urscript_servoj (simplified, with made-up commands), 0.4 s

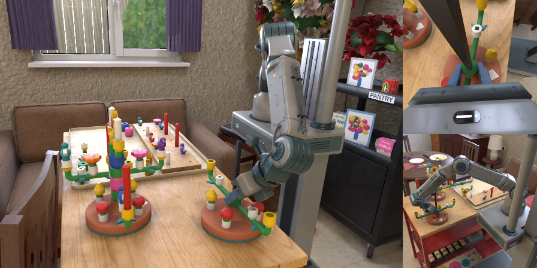R joints -56 62 11 73 -39 80 -26, 404 419 80, 23 -61 -76, -94 -33 -3, 35. Torso joints 589. Base. Camera 741 1062 493, -33 -89 -32, -94 33 4
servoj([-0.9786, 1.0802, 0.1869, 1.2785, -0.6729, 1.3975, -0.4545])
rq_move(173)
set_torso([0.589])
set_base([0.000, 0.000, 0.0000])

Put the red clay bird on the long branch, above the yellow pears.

servoj([-0.9770, 1.0763, 0.1870, 1.2825, -0.6744, 1.3885, -0.4510])
rq_move(141)
